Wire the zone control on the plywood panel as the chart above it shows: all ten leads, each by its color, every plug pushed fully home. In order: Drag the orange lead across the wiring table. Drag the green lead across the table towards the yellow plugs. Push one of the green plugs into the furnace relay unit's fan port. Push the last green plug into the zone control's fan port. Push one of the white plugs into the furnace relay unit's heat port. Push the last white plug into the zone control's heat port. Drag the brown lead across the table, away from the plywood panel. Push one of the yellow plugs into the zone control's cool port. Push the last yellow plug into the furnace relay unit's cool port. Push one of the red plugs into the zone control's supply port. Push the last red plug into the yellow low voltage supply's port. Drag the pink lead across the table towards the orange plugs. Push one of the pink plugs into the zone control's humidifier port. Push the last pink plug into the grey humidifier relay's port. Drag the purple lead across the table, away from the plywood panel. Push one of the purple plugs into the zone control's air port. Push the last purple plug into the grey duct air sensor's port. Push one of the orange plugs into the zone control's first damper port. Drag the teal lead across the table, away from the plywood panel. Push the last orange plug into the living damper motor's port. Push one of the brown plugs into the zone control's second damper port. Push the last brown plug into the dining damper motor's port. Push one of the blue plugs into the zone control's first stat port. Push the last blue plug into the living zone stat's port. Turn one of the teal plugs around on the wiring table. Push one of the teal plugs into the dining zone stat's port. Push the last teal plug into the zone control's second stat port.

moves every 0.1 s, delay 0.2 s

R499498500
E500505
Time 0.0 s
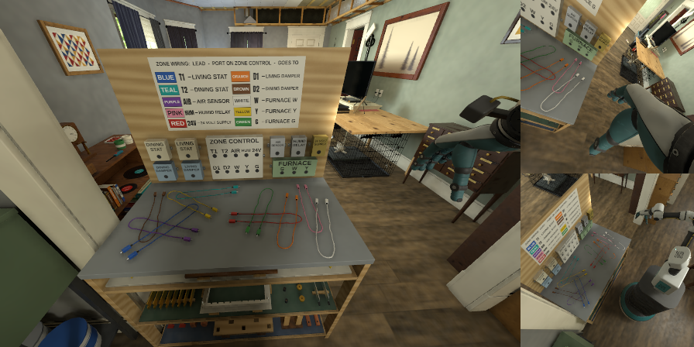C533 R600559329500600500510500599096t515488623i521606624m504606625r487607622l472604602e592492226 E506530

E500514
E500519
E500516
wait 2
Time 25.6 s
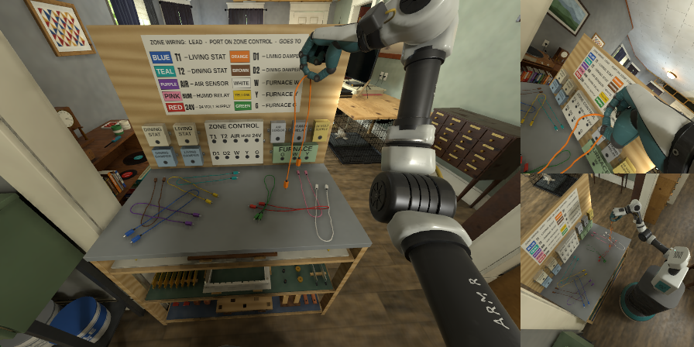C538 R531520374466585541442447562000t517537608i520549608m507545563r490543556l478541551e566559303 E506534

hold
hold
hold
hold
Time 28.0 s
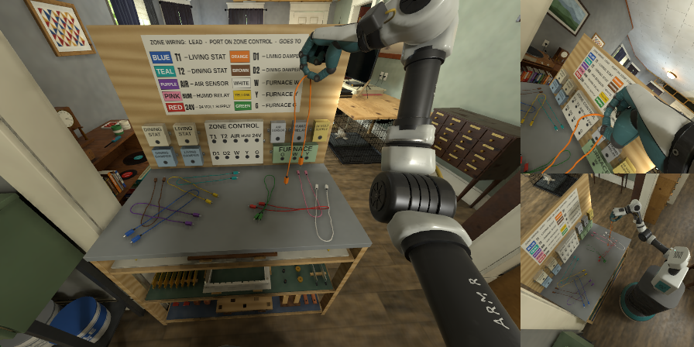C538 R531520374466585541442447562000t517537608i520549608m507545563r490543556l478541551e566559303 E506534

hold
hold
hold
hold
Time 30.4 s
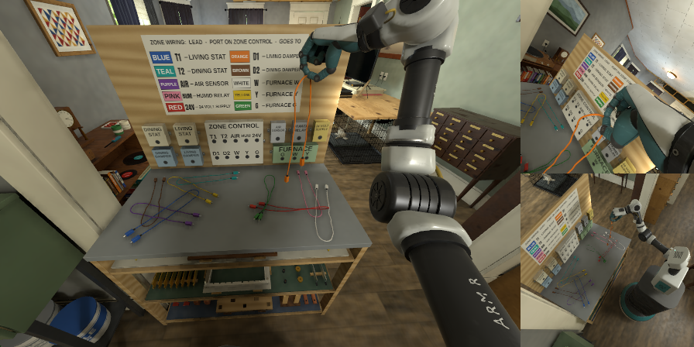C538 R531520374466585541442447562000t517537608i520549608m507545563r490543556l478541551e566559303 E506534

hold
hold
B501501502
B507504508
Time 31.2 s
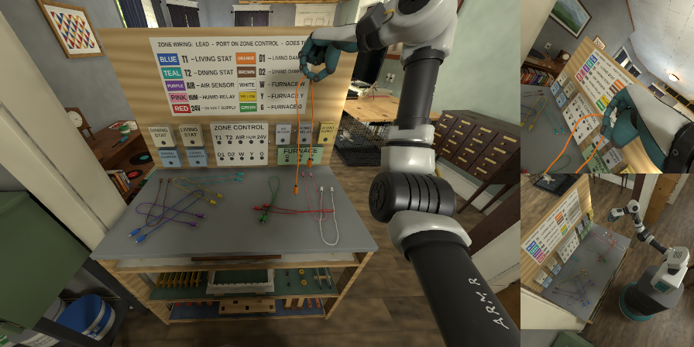C537 R530520375466584541443446562000t517537608i520549608m507545563r490543556l478541551e566559303 E506534

B540527551
B541527552
B539526550
B536524546
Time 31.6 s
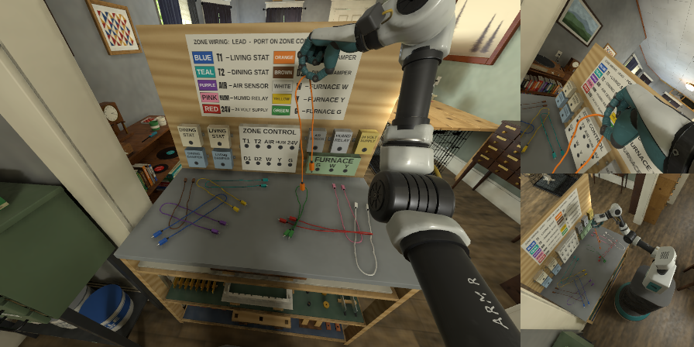C538 R530520374466585541442447562000t517537608i520549608m507545563r490543556l478541551e568559299 E506534

B530520537
B522514528
B513508516
hold
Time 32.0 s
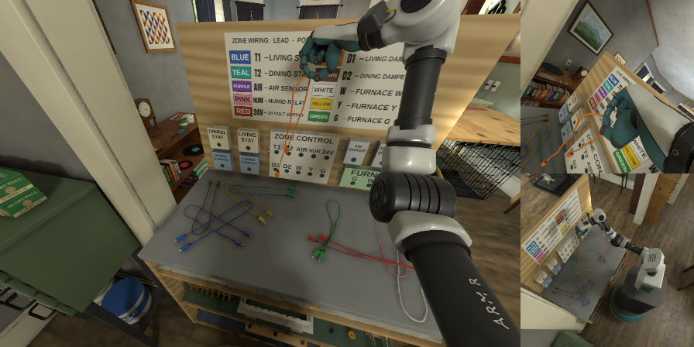C538 R531520373466585541442447562000t517537608i520549608m507545563r490543556l478541551e568559300 E506534

hold
hold
hold
hold
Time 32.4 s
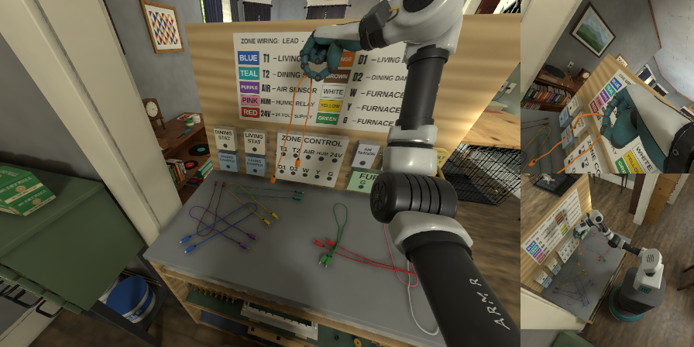C538 R531520373466585541442447562000t517537608i520549608m507545563r490543556l478541551e566559303 E506534

hold
hold
hold
hold
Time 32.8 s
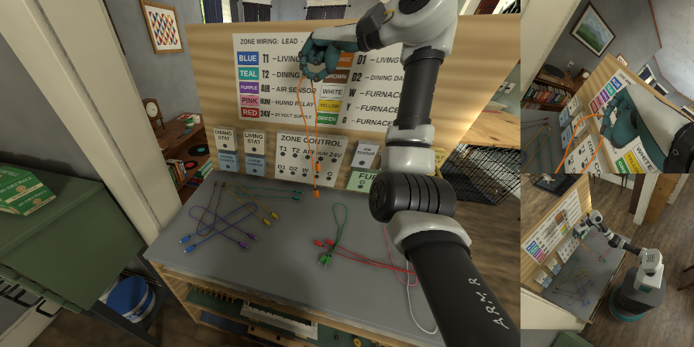C538 R531520374466585541442447562000t517537608i520549608m507545563r490543556l478541551e566559303 E506534

hold
hold
hold
hold
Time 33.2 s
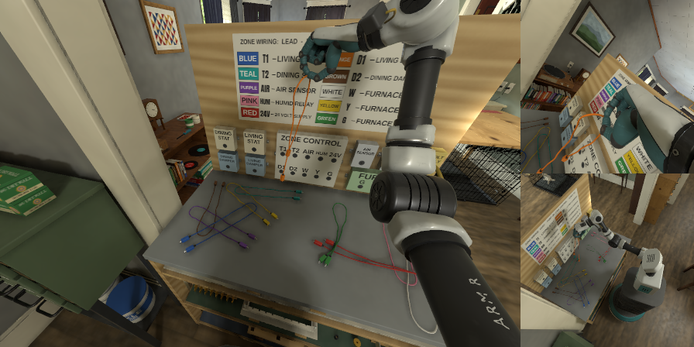C538 R531520374466585541443447562000t517537608i520549608m507545563r490543556l478541551e566559303 E506534

hold
R489508486500497500500
R479518474500493499500
R470528464500491499500
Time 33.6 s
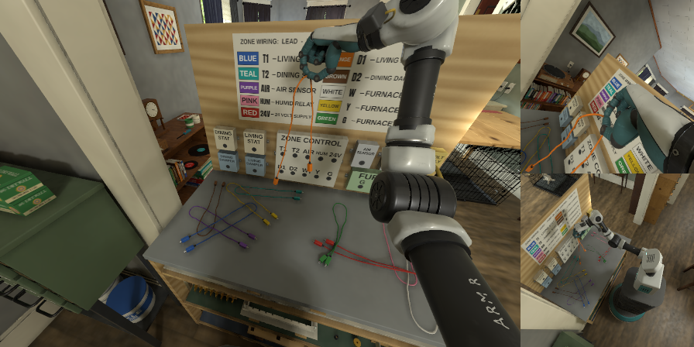C538 R531520374466585541442447562000t517537608i520549608m507545563r490543556l478541551e566559303 E506534

R467529460500490499500
R465531458500490499500
R465531458500489499500
R465531458500489499500
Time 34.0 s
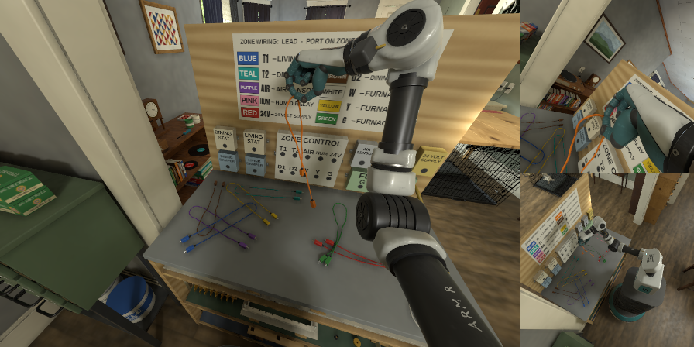C538 R520531361463585537435447555000t517537608i520549608m507545563r490543556l478541551e563572303 E506534

R466532458500489500500
R469534460499490500500
R473539463499490500500
R485545469498491499500
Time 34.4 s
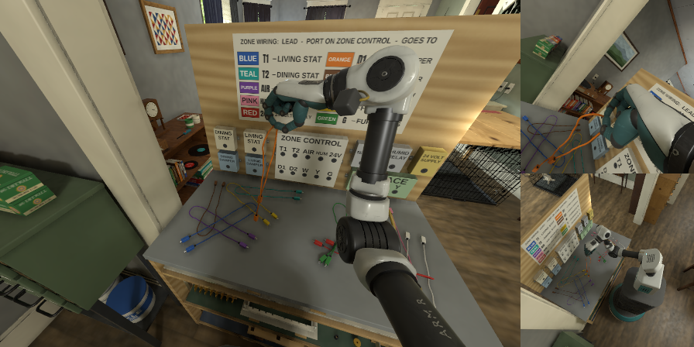C538 R508543345458585533428447545000t517537608i520549608m507545563r490543556l478541551e556587300 E506534

R499549476498493498500
R517549480497495496500
R529547481497497494500
R537542481497498492500
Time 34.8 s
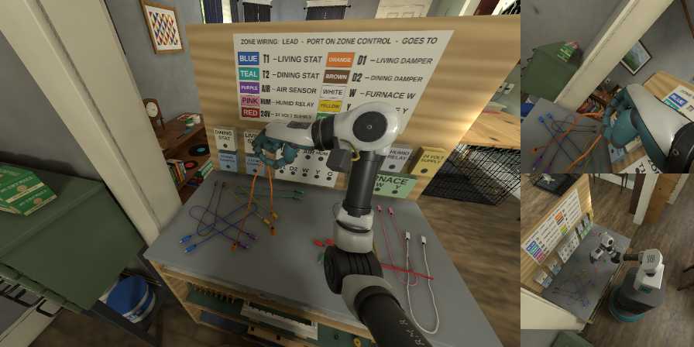C538 R504561334457586527423449539000t517537608i520549608m507545563r490543556l478541551e550603293 E506534

R538541481497499491500
R537540480496500490500
R537540480495500489500
R537539480494500488500
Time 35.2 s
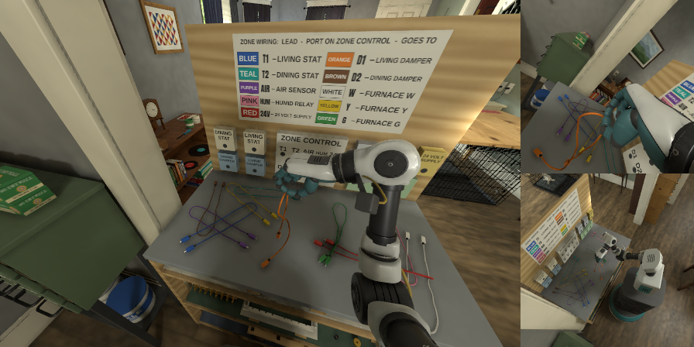C537 R518578327465591523418458539000t517537608i520549608m507545563r490543556l478541551e564614282 E506534

R538539481494500487500
R538539481493500486500
R538540480493500486500
R538540480492500486500
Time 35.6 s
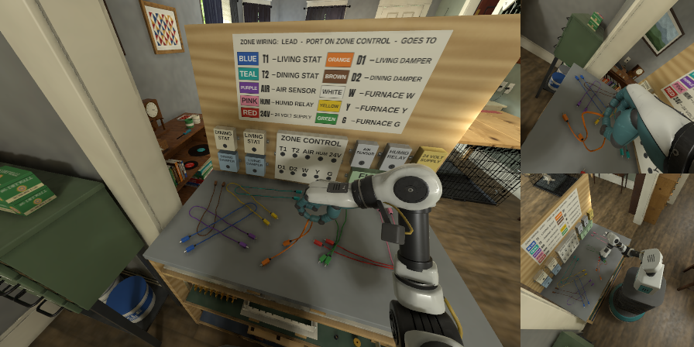C537 R533594320479597516413474542000t517537608i520549608m507545563r490543556l478541551e580618270 E506534

R538540480492500486500
R539539481492500486500
R539539481492500486500
R538539481492500486500
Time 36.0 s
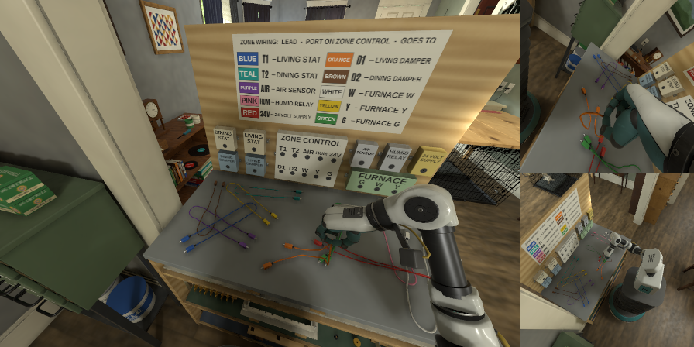C537 R548610312497600506410495543000t518537608i520549608m507545563r490543556l478541551e594618256 E506534

R538539481492500485500
R539539480492500485500
R539538480492500486500
R539538480492500486500
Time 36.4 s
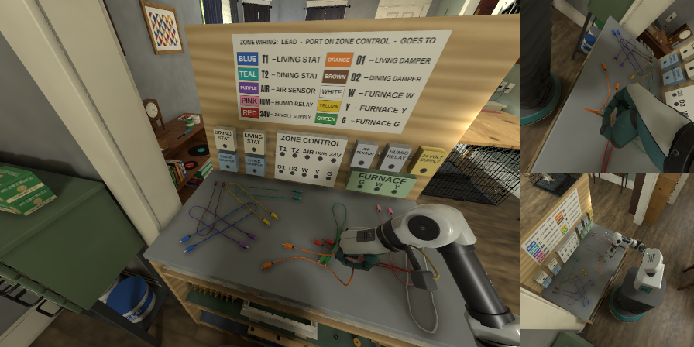C537 R564625305515599495411516543000t518537608i520549608m507545563r490543556l478541551e604615241 E506534

R538537481492500487500
R535534483493500488500
R528530486495500490500
R517526491497500494500
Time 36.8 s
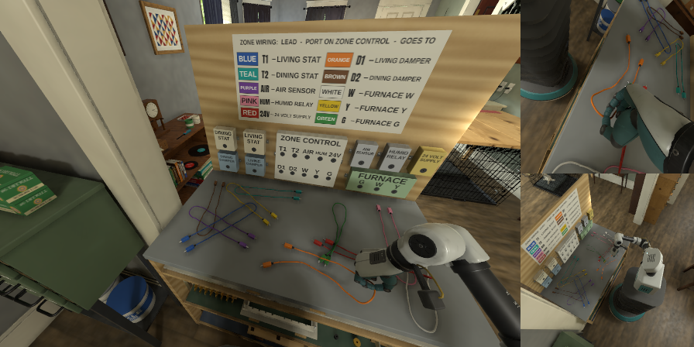C537 R580640297532593485416536540000t518537608i520549608m507545563r490543556l478541551e611609230 E506534

R507521495499500497500
R501513498
hold
hold
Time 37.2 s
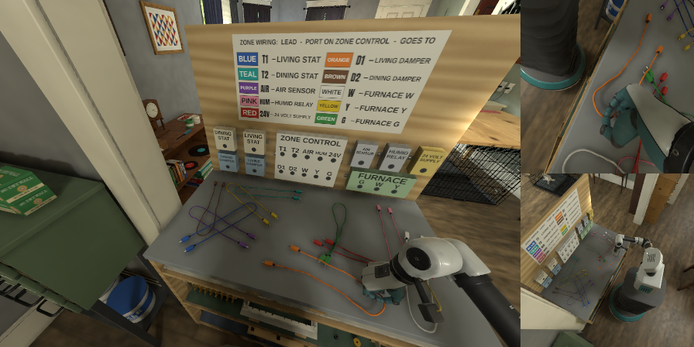C537 R587650293539590481418543538000t518537608i520549608m507545563r490543556l478541551e612608224 E506534

hold
R499499500
hold
R500499501
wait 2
R499499501
